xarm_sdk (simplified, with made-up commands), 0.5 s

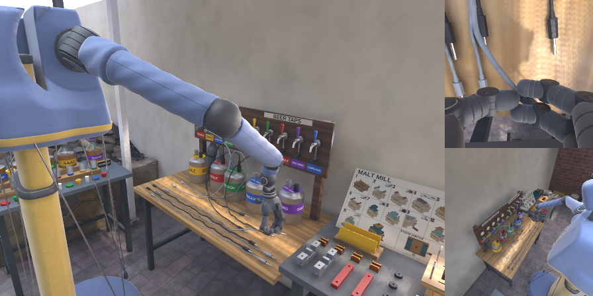R 682 -662 82, 5 -17 -98, 100 3 5, 0, tips 0 -11 158, 15 7 160, -15 1 154. Base. Camera -210 -1355 845, 61 73 -31, 77 -63 2
arm.set_servo_cartesian([682.4, -661.6, 82.5, 177.0, 9.9, 91.0])
arm.set_gripper_position(0)
arm.move_thumb(0.0, -10.8, 157.9)
arm.move_index(15.2, 6.7, 159.8)
arm.move_middle(-15.2, 0.6, 154.3)
base.move(0.0, 0.0, 0.0)

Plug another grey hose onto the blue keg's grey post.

arm.set_servo_cartesian([701.6, -600.2, 162.8, 178.3, -10.1, 66.4])
arm.move_thumb(0.0, 11.1, 141.8)
arm.move_index(15.2, -15.6, 146.6)
arm.move_middle(-15.2, -9.3, 149.4)
base.move(0.0, 0.1, 0.0)
